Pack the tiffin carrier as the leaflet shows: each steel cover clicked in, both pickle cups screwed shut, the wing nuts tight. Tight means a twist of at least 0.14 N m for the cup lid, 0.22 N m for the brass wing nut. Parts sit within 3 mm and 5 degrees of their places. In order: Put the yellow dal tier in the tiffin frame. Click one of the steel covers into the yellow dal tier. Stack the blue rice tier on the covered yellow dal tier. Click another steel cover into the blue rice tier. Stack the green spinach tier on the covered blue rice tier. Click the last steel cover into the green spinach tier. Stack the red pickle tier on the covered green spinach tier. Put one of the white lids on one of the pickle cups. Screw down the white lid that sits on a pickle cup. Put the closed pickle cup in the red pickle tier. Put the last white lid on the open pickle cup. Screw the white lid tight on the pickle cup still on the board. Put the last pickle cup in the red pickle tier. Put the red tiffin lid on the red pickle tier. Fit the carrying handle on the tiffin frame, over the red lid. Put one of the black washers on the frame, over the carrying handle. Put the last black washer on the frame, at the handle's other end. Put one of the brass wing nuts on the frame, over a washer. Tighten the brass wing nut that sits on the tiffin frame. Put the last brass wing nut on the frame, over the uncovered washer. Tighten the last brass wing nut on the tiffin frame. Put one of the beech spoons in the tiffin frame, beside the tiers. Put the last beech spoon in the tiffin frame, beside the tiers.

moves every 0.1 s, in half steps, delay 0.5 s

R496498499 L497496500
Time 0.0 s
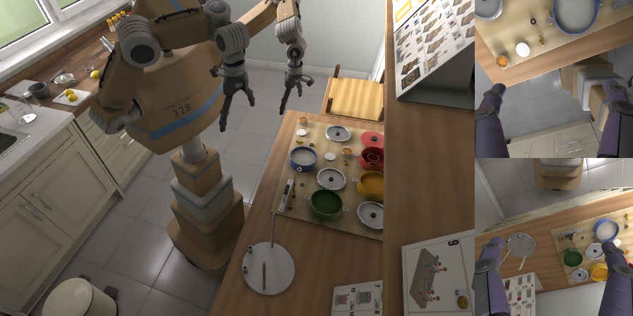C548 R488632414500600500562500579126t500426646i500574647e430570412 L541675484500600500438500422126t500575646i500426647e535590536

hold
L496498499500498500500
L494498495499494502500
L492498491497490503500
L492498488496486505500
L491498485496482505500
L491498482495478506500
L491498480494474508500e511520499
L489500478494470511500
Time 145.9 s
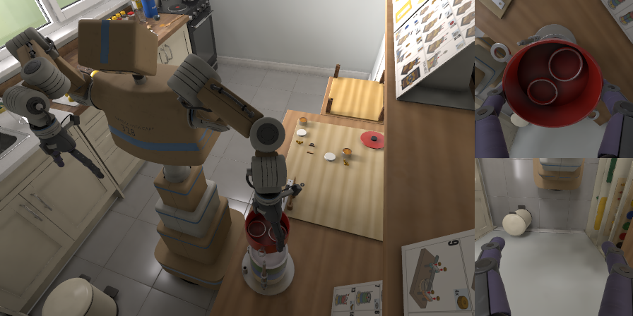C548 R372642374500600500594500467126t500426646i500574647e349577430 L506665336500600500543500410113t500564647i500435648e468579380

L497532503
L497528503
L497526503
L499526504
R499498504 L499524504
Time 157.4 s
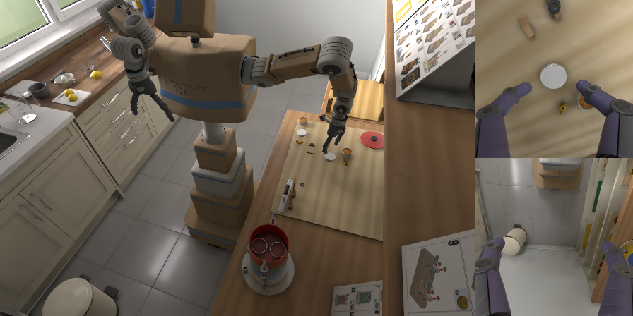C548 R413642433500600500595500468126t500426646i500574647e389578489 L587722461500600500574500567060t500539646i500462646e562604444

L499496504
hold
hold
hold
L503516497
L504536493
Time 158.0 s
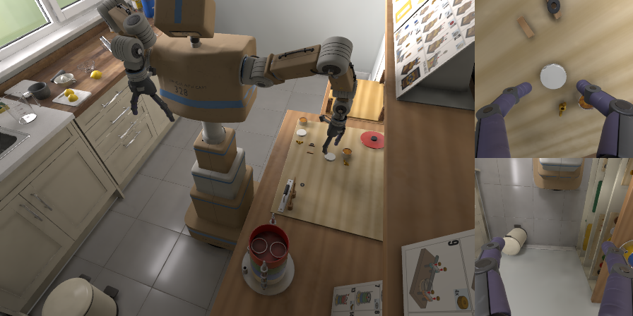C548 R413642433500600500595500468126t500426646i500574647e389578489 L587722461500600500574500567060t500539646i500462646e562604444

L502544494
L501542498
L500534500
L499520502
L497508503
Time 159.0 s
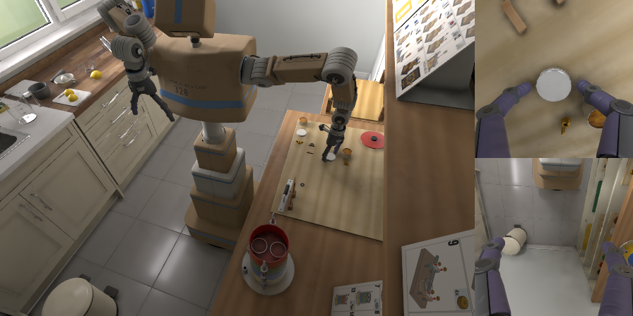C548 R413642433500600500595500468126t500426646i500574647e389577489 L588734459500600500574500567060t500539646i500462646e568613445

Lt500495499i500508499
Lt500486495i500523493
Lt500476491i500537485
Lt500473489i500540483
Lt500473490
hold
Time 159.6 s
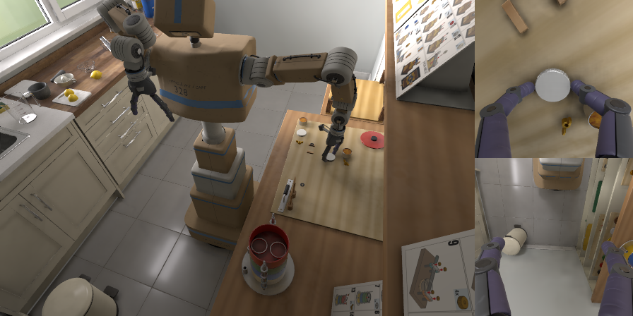C548 R413642433500600500595500468126t500426646i500574647e389578489 L587734459500600500574500567045t500529646i500468647e568613445

hold
L499470502500496500500
L504442501500490500500
L533434498500484500500e484458507
L567442498500480500500
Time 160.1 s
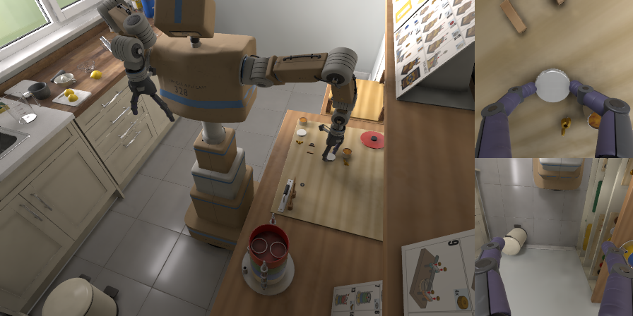C548 R413642433500600500595500468126t500426646i500574647e389578489 L588734459500600500574500567041t500527645i500470646e568613445

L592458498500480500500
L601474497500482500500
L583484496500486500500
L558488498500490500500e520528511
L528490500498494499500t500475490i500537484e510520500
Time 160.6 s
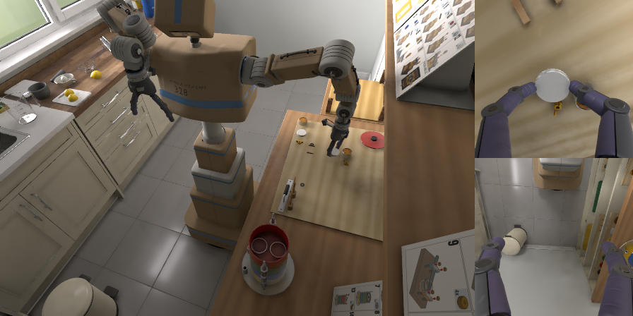C548 R413642433500600500595500468126t500426646i500574647e389577489 L592724459500600500568500573041t500527645i500470646e565607445

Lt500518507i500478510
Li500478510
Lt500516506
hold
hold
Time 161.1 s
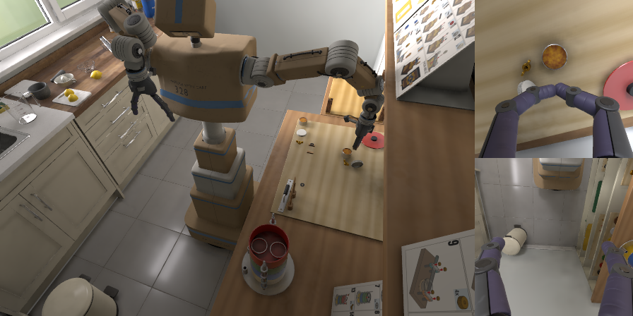C548 R413642433500600500595500468126t500426646i500574647e389578489 L613719457499600501558500581000t500508639i500497637e570610450

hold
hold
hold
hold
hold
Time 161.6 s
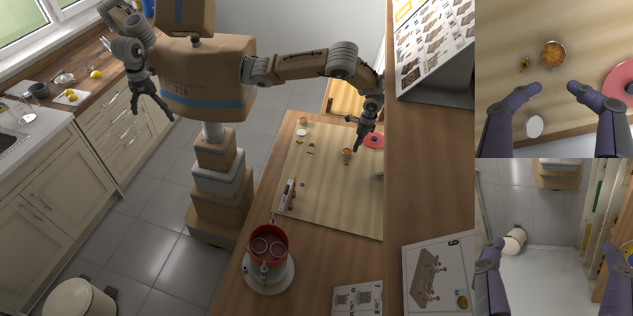C548 R413642433500600500595500468126t500426646i500574647e389577489 L614718457500600500558500582033t500525646i500476646e571610450

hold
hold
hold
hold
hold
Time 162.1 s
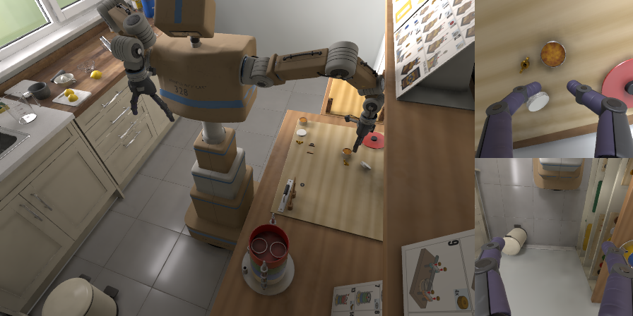C548 R413642433500600500595500468126t500426646i500574647e389577489 L614718457500600500558500582034t500526646i500475646e571610450

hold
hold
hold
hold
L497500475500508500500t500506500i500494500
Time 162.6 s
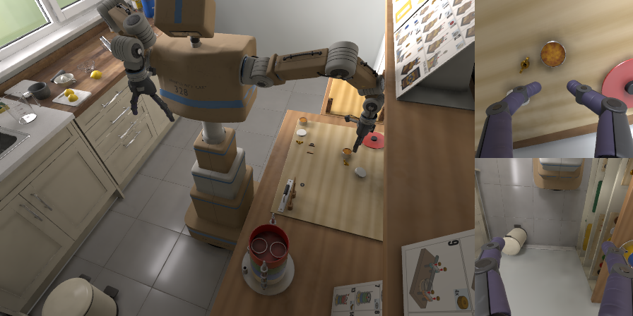C548 R413642433500600500595500468126t500426646i500574647e389577489 L614718457500600500558500582034t500526646i500475646e571610450

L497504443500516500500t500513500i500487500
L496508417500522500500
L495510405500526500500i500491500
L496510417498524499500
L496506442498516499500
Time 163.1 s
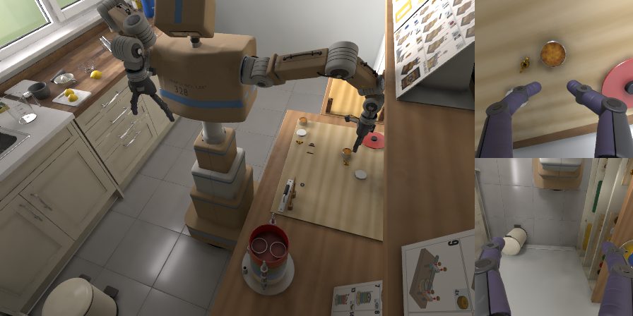C548 R413642433500600500595500468126t500426646i500574647e389577489 L614718457500600500558500581034t500526646i500475646e571610450

L497500472498508499500
hold
hold
hold
hold
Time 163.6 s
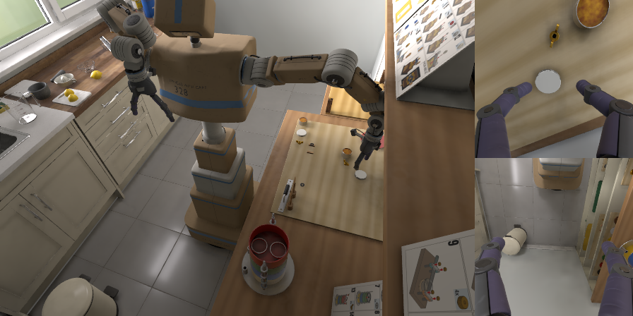C548 R413642432500600500595500468126t500426646i500574647e389577489 L613722435500600500573500568059t500538646i500463647e568614445

hold
L501516498
L504534495
L504544498500500500500
L503544500
L500532503
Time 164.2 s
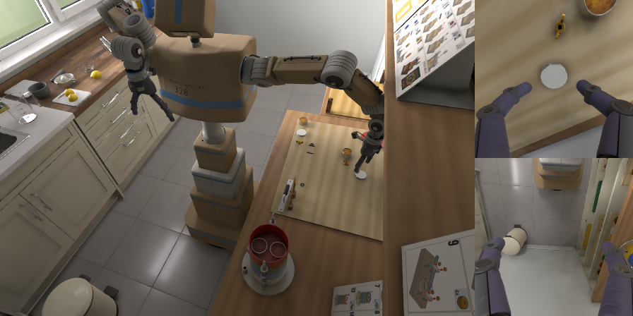C548 R413642433500600500595500468126t500426646i500574647e389577489 L613722432500600500575500566060t500538646i500462647e568614443

L497520503
hold
L497500503
hold
Lt500494500i500506500
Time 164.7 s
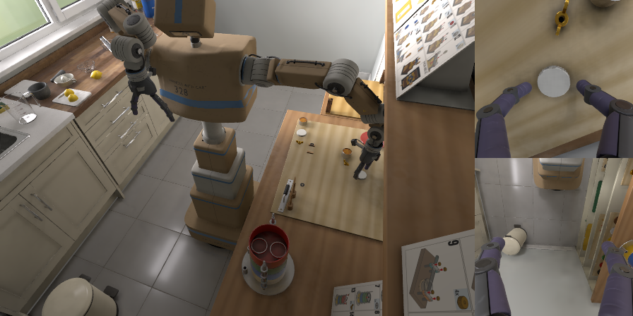C548 R413642433500600500595500468126t500426646i500574647e389577489 L614732431500600500575500566060t500538646i500462647e571622444

Lt500488500i500512500
Lt500488500
Lt500495500i500511500
Li500501500
Lt500488496i500515496
Lt500478493i500530490
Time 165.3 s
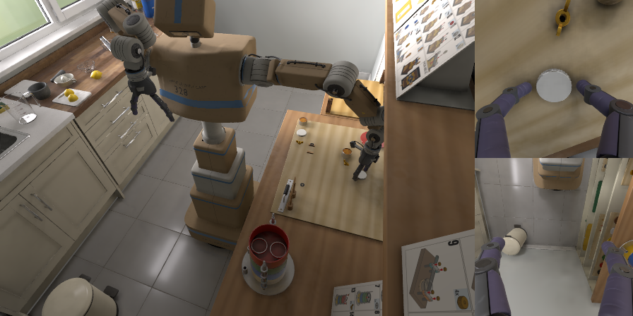C548 R413642433500600500595500468126t500426646i500574647e389577489 L614734431500600500575500566059t500538646i500463646e572624444

Lt500472489i500540484
Li500539484
Lt500473489i500540483
hold
Lt500474490
hold
L497494503
L497472503500496500500
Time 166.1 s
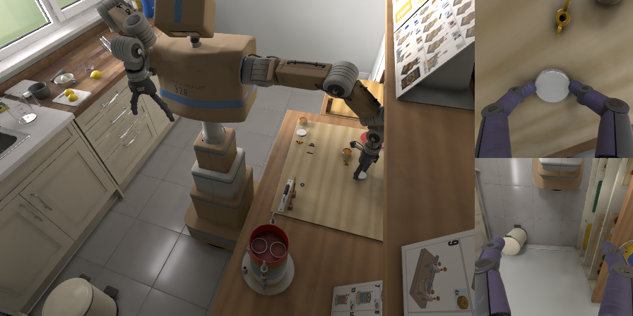C548 R413642433500600500595500468126t500426646i500574647e389577489 L614734431500600500575500566041t500527645i500470646e572624444

L498450509500490500500
L497444544500486500500
L497452580500484500500
L497460598500482500500
L497466596502482501500
L498472581500486503500
L498478556499490502500
L497488529
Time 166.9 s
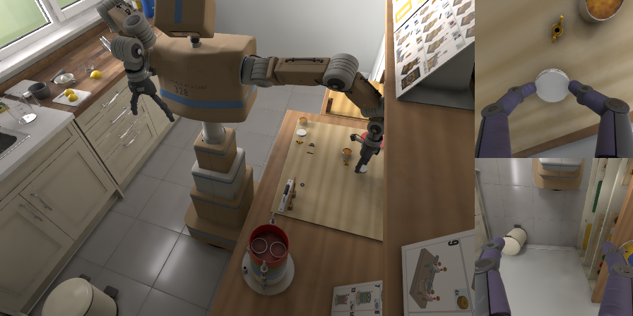C548 R413642433500600500595500468126t500426646i500574647e389577489 L614725437500600500570500572041t500527645i500470646e570617445

L498494512
hold
hold
L483506514503500500500
L470514527
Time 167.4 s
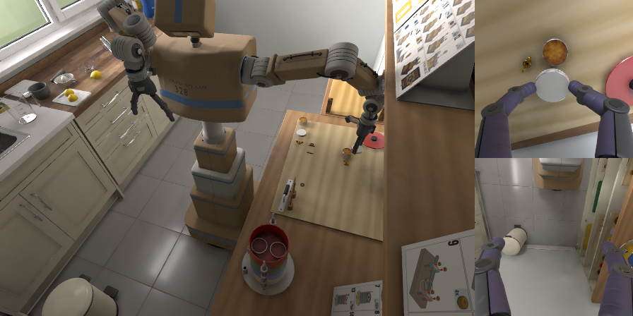C548 R413642433500600500595500468126t500426646i500574647e389577488 L614718457500600499560501580041t500527645i500470646e570611450

L466520529
L471522526
L482524519
L492524509
L497518503
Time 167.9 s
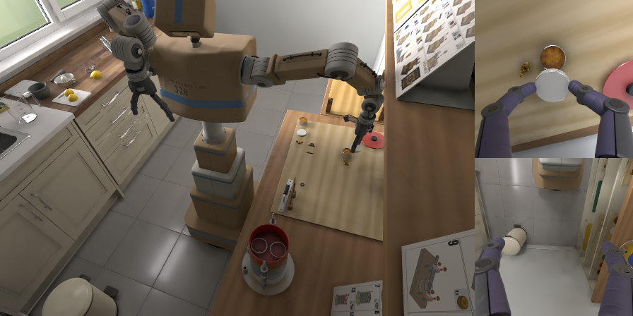C548 R413642433500600500595500468126t500426646i500574647e389577489 L612720459500600501560500580041t500527645i500470646e570611449

L499512502
L496510502
L497508503
L499508502
L499510502500508500500
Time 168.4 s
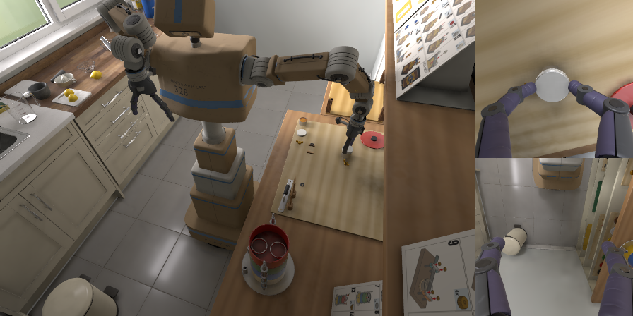C548 R413642433500600500595500468126t500426646i500574647e389577489 L607726463500600501560499580041t500527645i500470646e571614449

L499510502499544502500
L499510502499586502500
L499510502499606502500
L499508502500610500500
L497508500500612500500
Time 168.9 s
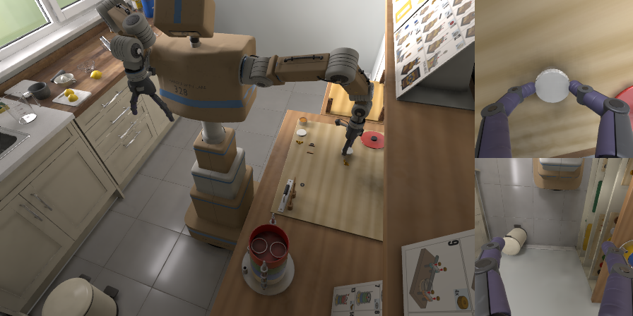C548 R413642433500600500595500468126t500426646i500574647e389577488 L607728463500600501560499580041t500527645i500470646e572615449

L497508500500614500500
L497508500500612503500
L497508500500612503500
L497508500499612502500
L496508502499610502500
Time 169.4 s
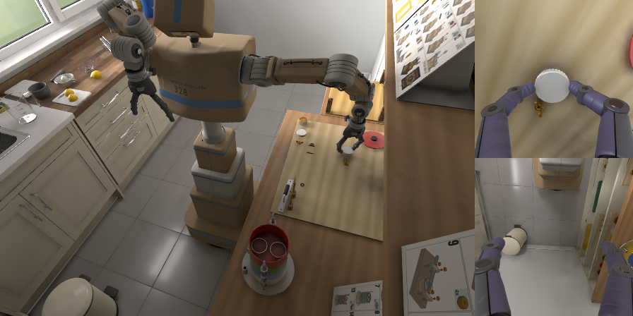C548 R413642433500600500595500468126t500426646i500574647e390578488 L607728463500600501599499511041t500527645i500470646e571618447

L496508502499614502500
L496508502499614502500
L496508502500612500500e498514493
L496506502500612500500
L495506503499614502500
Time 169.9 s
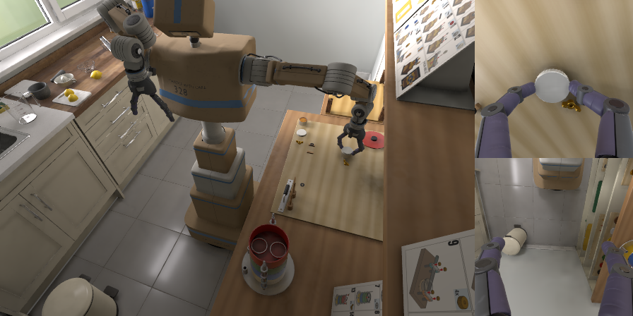C548 R413642433500600500595500468126t500426646i500574647e390578488 L607729462500600501562500422041t500527645i500470646e570622443

L495508503499612502500
L495506503500612500500
L496506505500610500500
L496506505500610503500
L497506503500604503500
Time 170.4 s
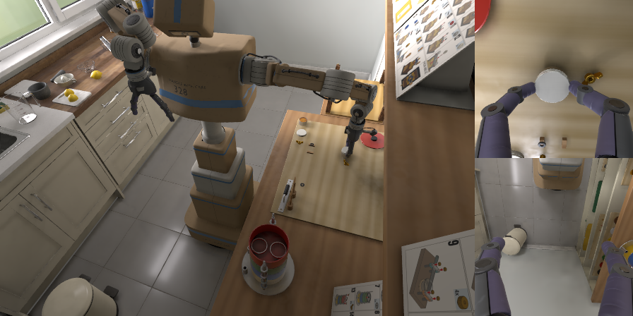C548 R413642433500600500595500468126t500426646i500574647e389577488 L607729462500600500465501406041t500527645i500470646e569626440

L497506503500570500500
hold
hold
hold
L497502503t500486496i500521494
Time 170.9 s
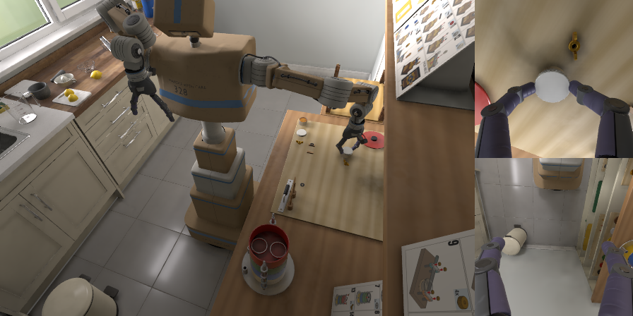C548 R413642433500600500595500468126t500426646i500574647e389577488 L606729462500600500402500480041t500527645i500470646e567631437

L497498503t500499500i500501500
Lt500502500i500498500
L499498502t500504500i500497500
L500496503t500504500i500497500
L502496501500494500500t500503500
L502496501500460500500i500499500
L499496502500422500500t500503500
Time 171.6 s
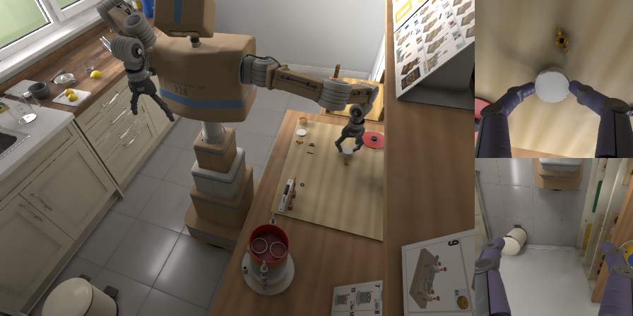C548 R413642433500600500595500468126t500426646i500574647e389577488 L606729462500600500400500500042t500527645i500469646e567633437

L497496503500402500500
L497496503498400499500
L499496504498398499500t500502501i500500501
L499496504500398500500i500499501
L497498503500398500500
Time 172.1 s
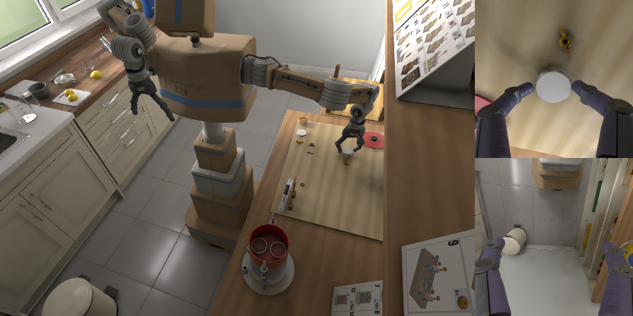C548 R413642433500600500595500468126t500426646i500574647e389577488 L607729462500600500401500488051t500532645i500465646e567632437

L499498502501396498500e505480512
L499496502500398500500
L497496503500398500500
L499496504501398498500
L499496502501398498500
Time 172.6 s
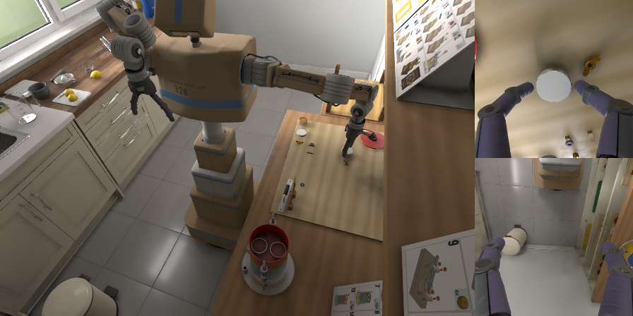C548 R413642433500600500595500468126t500426646i500574647e389577488 L607728462500600500449500414054t500536646i500465646e568628439

L499496502500400500500
L499498502498398499500
L499498504500396500500
L497496503500400500500
L499496502500400500500
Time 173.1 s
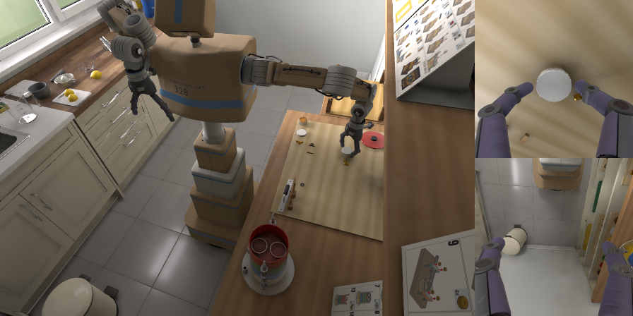C548 R413642433500600500595500468126t500426646i500574647e389577489 L607729463500600500540501408055t500536646i500464647e569623442

L499496502501398498500
L499498502501396498500
L499498502500396500500
L497496503498398499500
L497496503498406499500
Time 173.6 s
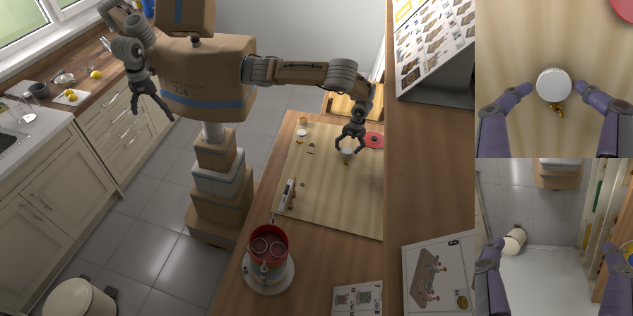C548 R413642433500600500595500468126t500426646i500574647e389577489 L607729462500600500597500477055t500536646i500464647e571620445

L499496502500442500500
L500498503500478500500
L499498502500496500500
Lt500494500i500506500
Lt500496499i500505499
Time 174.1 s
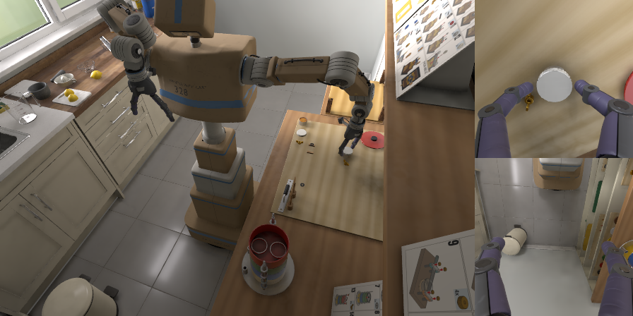C548 R413642433500600500595500468126t500426646i500574647e389577488 L607729462500600500576500565055t500536646i500464647e572616448

Lt500486497i500520496
Lt500495500i500505500
Lt500497500i500504500
Lt500485496i500520494
Lt500474490i500537484
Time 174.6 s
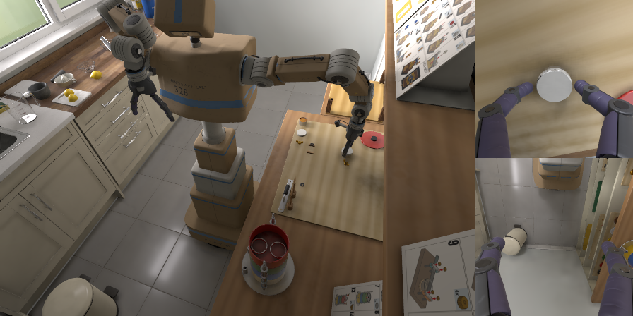C548 R413642433500600500595500468126t500426646i500574647e389577488 L607729462500600500556500583054t500535646i500465647e572615449

Lt500469487i500543479
hold
L497500503t500469488i500544479
L497506503t500470488
L497508503
L499510502500506500500
L499510502500540500500
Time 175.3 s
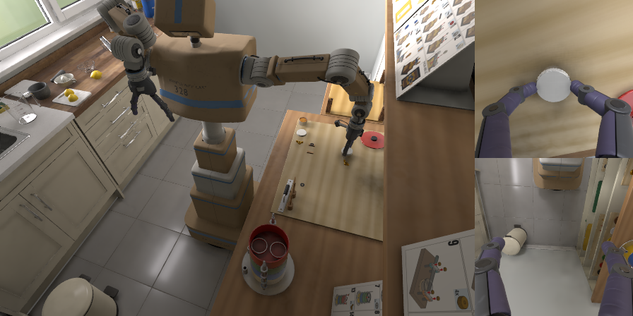C548 R413642433500600500595500468126t500426646i500574647e389577488 L607729462500600500556500583041t500529645i500471646e572615449

L499510502500578500500
L499510502499596502500
L497508503499602502500
L497508503500602500500
L497508503500600500500e501512496
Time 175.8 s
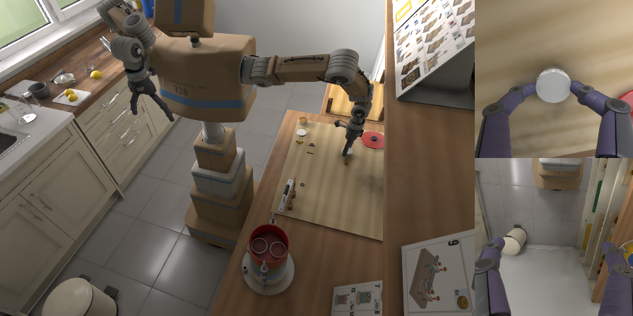C548 R413642433500600500595500468126t500426646i500574647e389577488 L607729462500600500557500582040t500528645i500471646e572616449

L497508503500602500500e501514496
L497508503500604500500
L497508503500604500500
L497508503500600503500
L497506503500602503500
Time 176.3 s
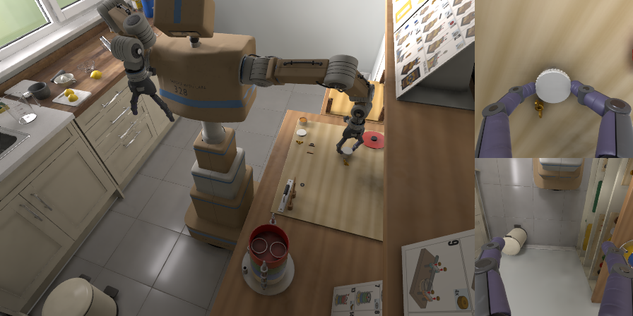C548 R413642433500600500595500468126t500426646i500574647e390578488 L607729462500600500599500514040t500528645i500471645e571619446

L499506504500602500500
L499506504498600499500
L497506503500600500500
L499506504500604500500
L499506504499604502500
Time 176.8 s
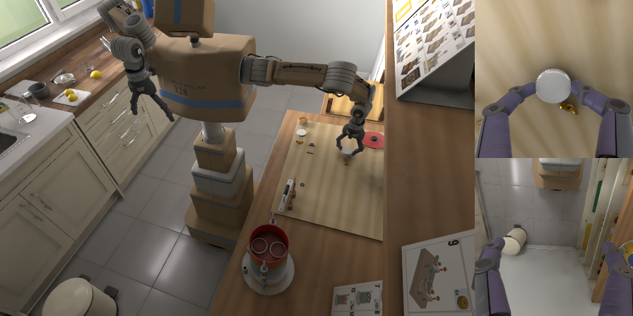C548 R413642433500600500595500468126t500426646i500574647e390578488 L607730462500600500571500429040t500528645i500471645e570622443

L499506504499602502500
L499506504500602500500
L500506503500600500500
L500506503500594500500
L500506503500560500500
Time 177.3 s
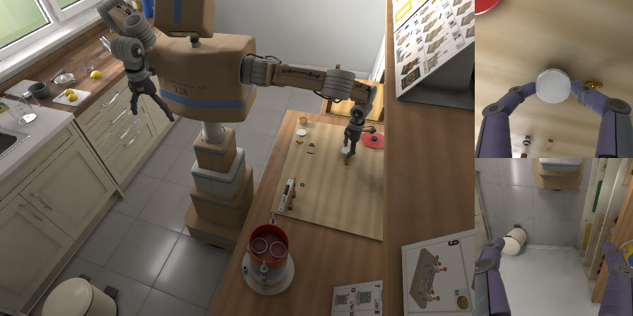C548 R413642433500600500595500468126t500426646i500574647e390578489 L607730462500600500486501401040t500528645i500471646e569626440

L497506503500524500500
hold
L499504502499502502500
hold
hold
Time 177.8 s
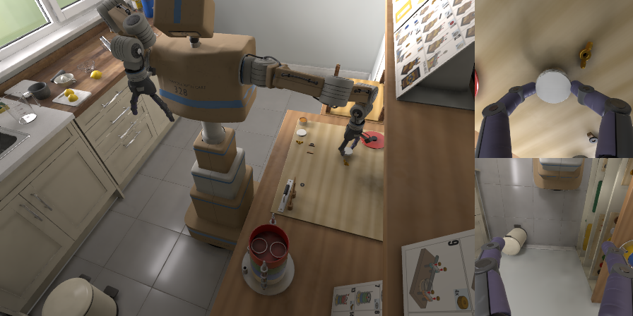C548 R413642433500600500595500468126t500426646i500574647e390578489 L607730462500600500414500449040t500528645i500471646e568631438

hold
L497510503
L499512502500502500500
L499514502500508500500
L499514502500518500500
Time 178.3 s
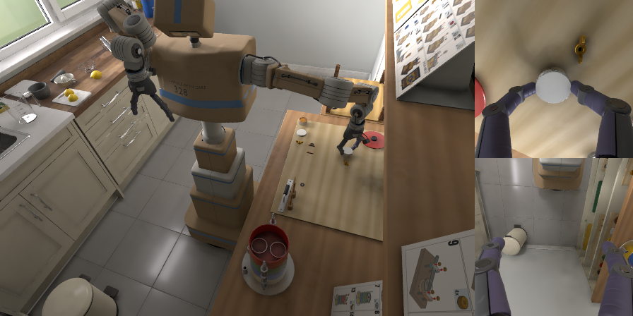C548 R413642433500600500595500468126t500426646i500574647e390578488 L607730462500600500409500459040t500528645i500471646e568632438

L499514502499536502500
L499514502499552502500
L499514502499560502500
L499512502500560500500
L499512502500538500500
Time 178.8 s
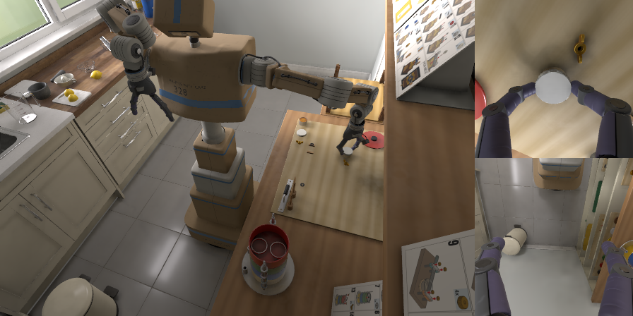C548 R413642433500600500595500468126t500426646i500574647e390578488 L607730462500600501407501463040t500528645i500471645e568632438

L499512502499516502500
hold
hold
L499504502t500477492i500534487
L499498502t500492498i500513497
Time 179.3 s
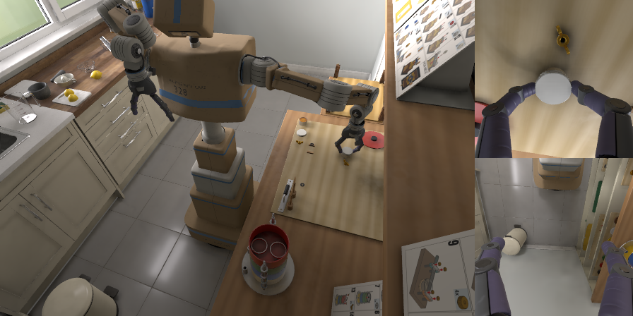C548 R413642433500600500595500468126t500426646i500574647e390578488 L607730463501600501400501507040t500528645i500471645e568634437

L499496502t500501500i500499500
L499492502t500503500i500497500
Lt500504500i500496500
L497494503500494500500e502490501
L497494503500462500500
